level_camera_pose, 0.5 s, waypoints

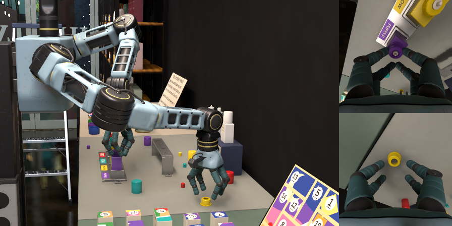R 125 486 1302, 5 100 7, -80 0 60, 44, tips 18 -30 131, 19 30 131, -19 30 131, -19 -30 131. L -162 428 1507, 4 100 -7, 70 2 71, 23, tips 19 20 129, 19 -19 130, -19 -7 130, -19 7 131. Base. Camera 523, 0 19 98, 100 -2 0
R531621576505600507420500560044t500500500i500500500m500500500r500500500 L459607627504600493570502571023t500500500i500500500m500500500r500500500 B500500500

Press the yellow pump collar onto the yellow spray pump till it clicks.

R532626576505600506420500560027t500510500i500491500m500491500r500509500 L459604627503600494570502571051t500513501i500488501m500473501r500527501
